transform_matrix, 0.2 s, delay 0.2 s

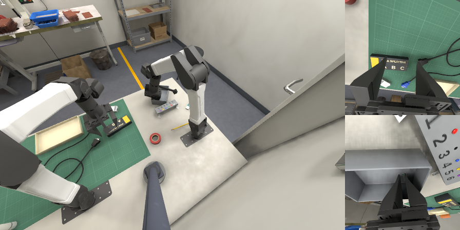R 392 -221 17, 12 23 -96, -89 45 0, 12. L 268 102 111, -5 3 -100, -7 100 3, 75. Camera -100 -36 632, 46 -28 -84, -52 -86 0
right matrix: -0.437 -0.891 0.122 0.392 -0.860 0.454 0.233 -0.221 -0.263 -0.003 -0.965 0.017; gripper: 0.012
left matrix: -0.996 -0.072 -0.047 0.268 -0.073 0.997 0.030 0.102 0.045 0.033 -0.998 0.111; gripper: 0.075

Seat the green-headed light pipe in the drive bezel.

right matrix: -0.438 -0.891 0.121 0.392 -0.860 0.454 0.232 -0.221 -0.262 -0.002 -0.965 0.017; gripper: 0.008
left matrix: -0.996 -0.072 -0.048 0.268 -0.073 0.997 0.031 0.102 0.045 0.034 -0.998 0.111
